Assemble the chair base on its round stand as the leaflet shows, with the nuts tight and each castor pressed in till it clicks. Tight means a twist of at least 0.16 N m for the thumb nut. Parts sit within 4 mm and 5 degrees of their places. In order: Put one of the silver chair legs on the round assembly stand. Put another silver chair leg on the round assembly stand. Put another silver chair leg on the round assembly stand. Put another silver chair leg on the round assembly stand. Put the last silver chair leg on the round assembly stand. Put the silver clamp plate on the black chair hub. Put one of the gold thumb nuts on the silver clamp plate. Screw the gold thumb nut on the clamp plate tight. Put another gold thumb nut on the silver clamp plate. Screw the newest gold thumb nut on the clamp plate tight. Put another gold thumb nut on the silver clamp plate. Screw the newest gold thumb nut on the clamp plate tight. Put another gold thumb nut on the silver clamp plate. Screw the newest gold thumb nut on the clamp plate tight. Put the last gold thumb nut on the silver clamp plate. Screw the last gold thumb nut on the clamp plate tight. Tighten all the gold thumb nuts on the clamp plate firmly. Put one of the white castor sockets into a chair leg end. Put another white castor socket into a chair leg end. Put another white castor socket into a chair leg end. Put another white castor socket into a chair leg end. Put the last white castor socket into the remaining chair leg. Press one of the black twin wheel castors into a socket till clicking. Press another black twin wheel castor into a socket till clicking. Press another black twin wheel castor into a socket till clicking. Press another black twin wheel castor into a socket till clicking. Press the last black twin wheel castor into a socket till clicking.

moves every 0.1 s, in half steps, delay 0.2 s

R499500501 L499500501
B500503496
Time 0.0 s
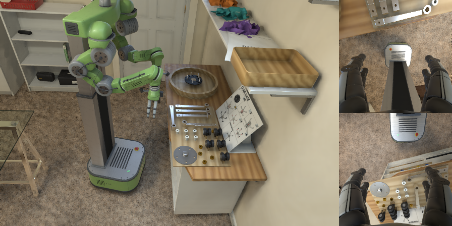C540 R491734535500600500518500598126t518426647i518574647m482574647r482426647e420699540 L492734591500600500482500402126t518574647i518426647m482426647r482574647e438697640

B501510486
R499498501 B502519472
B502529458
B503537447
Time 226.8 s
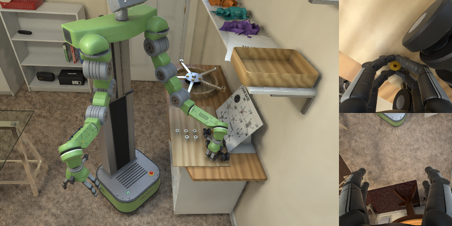C540 R414746403500600500598500479126t518426647i518574647m482574647r482426647e421701478 L587789489500600500575500567000t519505646i518493646m482493646r482506646e530713540

L499460501
L499436501
L500418503
L501408501
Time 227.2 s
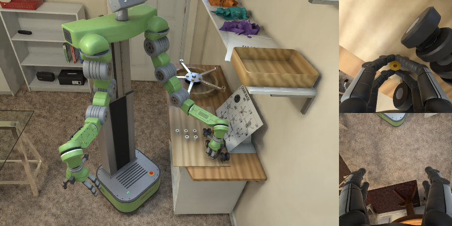C540 R414746403500600500598500479126t518426647i518574647m482574647r482426647e421701478 L587779489500600500575500567000t519505646i518493646m482493646r482506646e529714541

L500412500
L500428500
L499450501
L500472503
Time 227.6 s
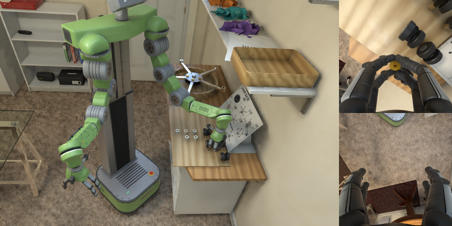C540 R414746403500600500598500479126t518426647i518574647m482574647r482426647e421701478 L587763489501600499575500567000t519505646i518493646m482493646r482506646e530712540

hold
hold
hold
B498502500
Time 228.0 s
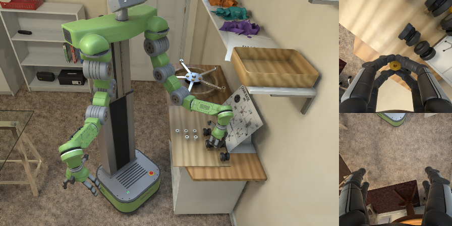C540 R414746403500600500598500479126t518426647i518574647m482574647r482426647e421701478 L587760489500600500575500567000t519505646i518493646m482493646r482506646e530711540

B490510500
B479520500
B470530500
B463537500
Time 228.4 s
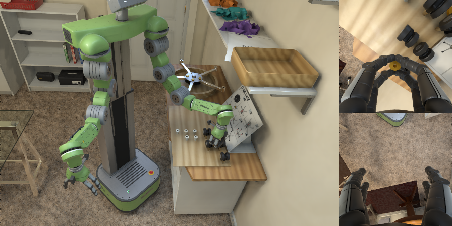C540 R414748408500600501598500479126t518426647i518574647m482574647r482426647e421701485 L587761493500600501575499567000t519505646i518493646m482493646r482506646e530711546

B459540499
B459540499
B463537500
B470530500
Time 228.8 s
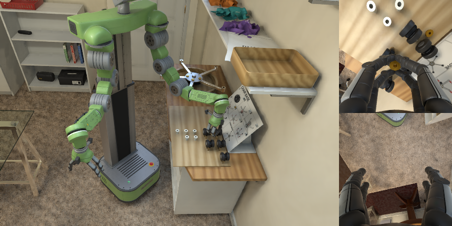C540 R413746435500600500598500479126t518426647i518574647m482574647r482426647e420701509 L586760520500600499575500567000t519505646i518493646m482493646r482506646e529711570

B479520500
B490510500
hold
hold
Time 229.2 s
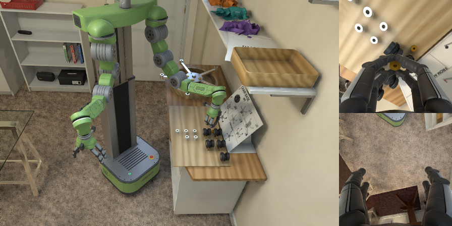C540 R413746448500600500598500479126t518426647i518574647m482574647r482426647e419701522 L586760534500600499575500567000t519505646i518493646m482493646r482506646e529710583

hold
hold
hold
hold
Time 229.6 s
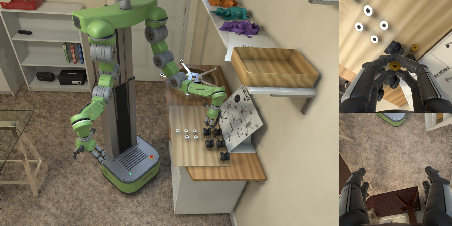C540 R413747446500600501598500479126t518426647i518574647m482574647r482426647e419701521 L586760531500600500575500567000t519505646i518493646m482493646r482506646e529710583

hold
hold
hold
L506498523500488500500
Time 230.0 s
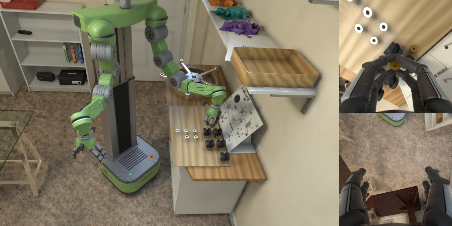C540 R413746447500600500598500479126t518426647i518574647m482574647r482426647e419701522 L586760533500600500575500567000t519505646i518493646m482493646r482506646e529710583

L513498552500476500500
L522498583500462500500
L530496607500448500500
L531496620500442500500
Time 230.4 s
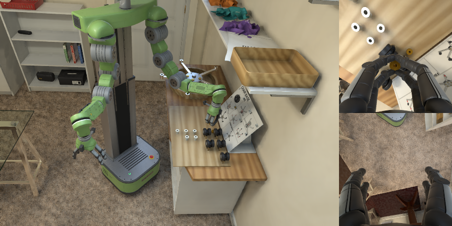C540 R413747447500600500598500479126t518426647i518574647m482574647r482426647e419701522 L588760542500600500562500578000t519505646i518493646m482493646r482506646e528713589

L530498618501440501500
L527500618501438501500
L523498620501438501500
L516496621501438501500
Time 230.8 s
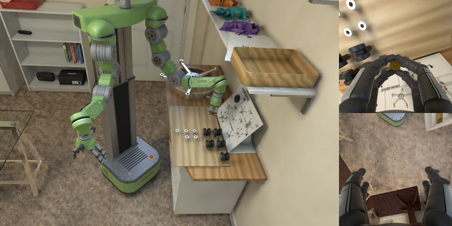C540 R413746447500600500598500479126t518426647i518574647m482574647r482426647e419701522 L595760568500600500522500598000t519505646i518493646m482493646r482506646e528717600

L511496623501436499500
L509498623501434499500
L504498622501434501500
L500498623501432501500
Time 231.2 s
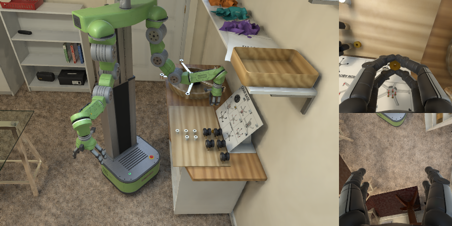C540 R413746447500600500598500479126t518426647i518574647m482574647r482426647e419701521 L598759594501600499474501596000t519505646i518493646m482493646r482506646e526719610

L497496620501432501500
L492498620501432501500
L487498622503432500500
L482498622503432500500
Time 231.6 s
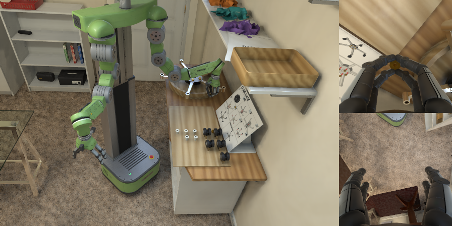C540 R413746447500600500598500479126t518426647i518574647m482574647r482426647e419701521 L597759621500600499429501571000t519505646i518493646m482493646r482506646e524720619

L479496619501432501500
L476496619501430501500
L472496618503430500500
L467496616503432500500
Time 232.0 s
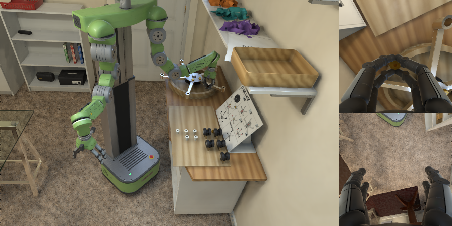C540 R413746447500600500598500479126t518426647i518574647m482574647r482426647e419701521 L593758647500600499403500525000t519505646i518493646m482493646r482506646e523721628

L463496615500434500500
L460496615500434500500
L456498614503434500500
L452498612503434500500
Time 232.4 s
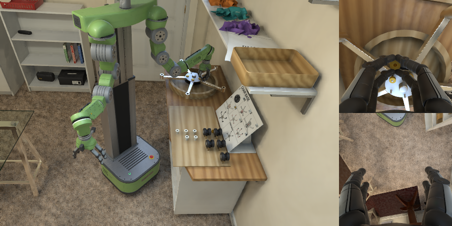C540 R413746447500600500598500479126t518426647i518574647m482574647r482426647e419701521 L585758672500600499403500474000t519505646i518493646m482493646r482506646e522720637

L448496611501436501500
L443496607501438501500
L439498603503440500500
L443504595503444500500
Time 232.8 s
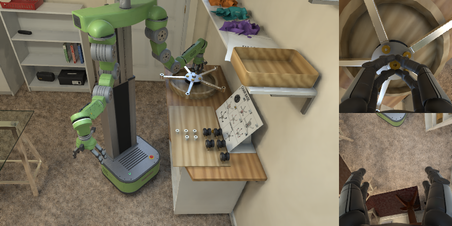C540 R413746447500600500598500479126t518426647i518574647m482574647r482426647e419701521 L574758697500600499427499432000t519505646i518493646m482493646r482506646e521718647

L449512584501450501500
L465526556501466499500
L483534528501482499500
L493524510
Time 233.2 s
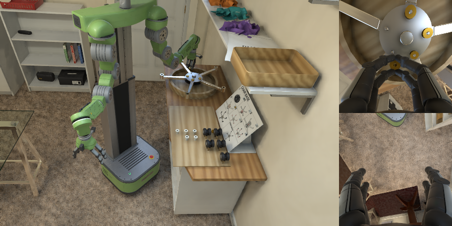C540 R413746447500600500598500479126t518426647i518574647m482574647r482426647e419701521 L564761714500600499456499410000t519505646i518493646m482493646r482506646e518717656

hold
hold
L499498499
hold
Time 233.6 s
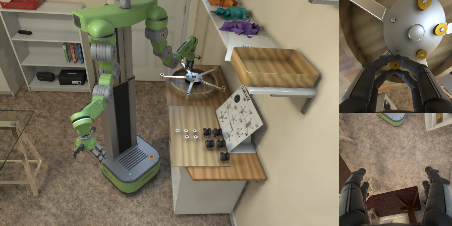C540 R413746447500600500598500479126t518426647i518574647m482574647r482426647e419701521 L563764716500600500459500409000t519505646i518493646m482493646r482506646e518717656

hold
hold
L499500499
hold
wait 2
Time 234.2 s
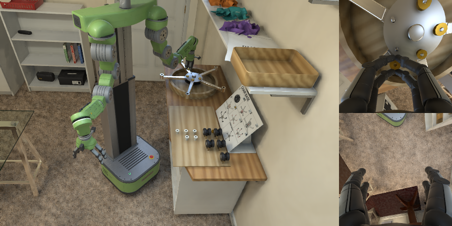C540 R413746447500600500598500479126t518426647i518574647m482574647r482426647e419701521 L563764716500600500459500409000t519505646i518493646m482493646r482506646e518717656

L506500494501486501500
L514504489501470501500
L520506486501464499500
L521506484501464499500
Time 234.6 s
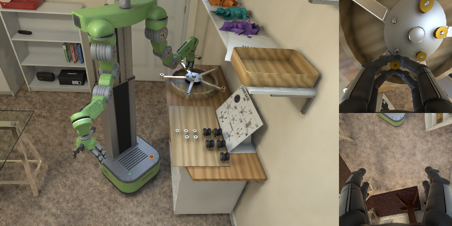C540 R413746447500600500598500479126t518426647i518574647m482574647r482426647e419701521 L565765715499600500469500405000t519505646i518493646m482493646r482506646e518717655

L517508488500468500500
L511514491500476500500
L504516496
L501516499
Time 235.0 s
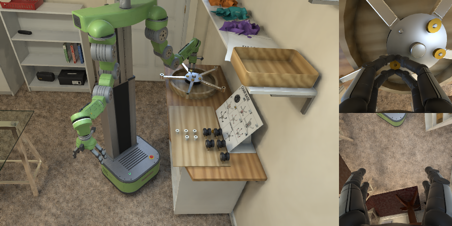C540 R413746447500600500598500479126t518426647i518574647m482574647r482426647e419701521 L569767712499600501492500400000t519505646i518493646m482495645r482504646e520717654

L499512499499500499500
L499510499
hold
hold
